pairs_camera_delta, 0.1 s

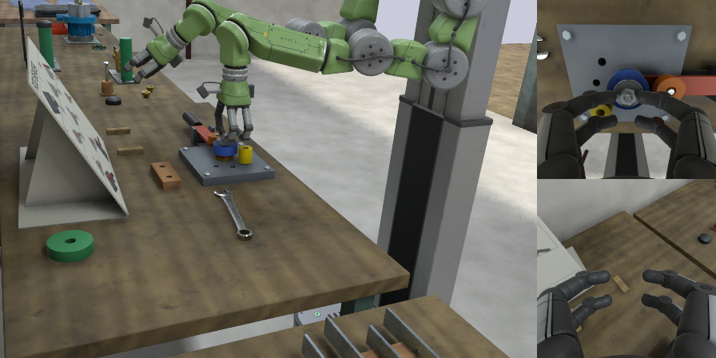R -356 -280 1517, -76 50 41, 24 -37 90, 39, tips 19 -27 130, 18 28 130, -18 27 130, -18 -28 130. L -89 -97 1384, -7 92 40, -39 -39 83, 24, tips 19 20 130, 18 -20 131, -18 -19 130, -18 19 130. Base. Camera 1424, 7 -92 -39

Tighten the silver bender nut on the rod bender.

R: position x=+0 y=+0 z=+0 index index_x=+0 index_y=+0 index_z=+0 middle middle_x=+0 middle_y=+1 middle_z=+0 ring ring_x=+0 ring_y=+0 ring_z=+0 | L: position x=-1 y=-2 z=+2 rotation rx=+0.5 ry=-7.2 rz=-3.2 grip=+1 thumb thumb_x=+0 thumb_y=+1 thumb_z=+0 index index_x=+0 index_y=+0 index_z=+0 middle middle_x=+0 middle_y=+0 middle_z=+0 ring ring_x=+0 ring_y=+0 ring_z=+0 | base forward=+0 left=+0 turn_left=+0.0
